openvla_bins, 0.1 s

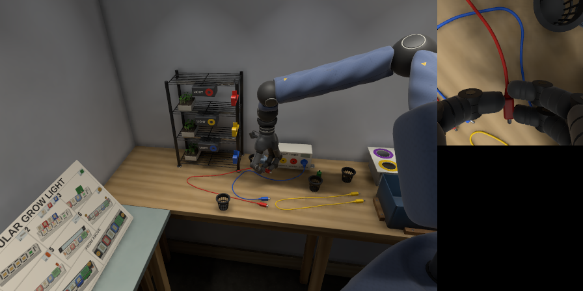R 196 105 1209, 4 89 46, 78 -32 54, 5, tips 0 -17 157, 15 6 160, -15 14 160. Base. Camera 820, -5 -83 -55

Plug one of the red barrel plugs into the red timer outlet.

128 128 128 128 128 128 0 128 128 128 128 128 128 128 128 128 128 128 128
